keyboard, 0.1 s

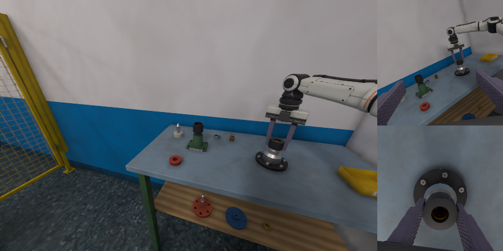R 387 300 477, 0 100 0, 72 0 -69, 54. L -241 88 94, 76 7 65, 64 14 -76, 128. Camera 397, 0 40 92, 100 0 0

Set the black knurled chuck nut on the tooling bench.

R> q11 x10
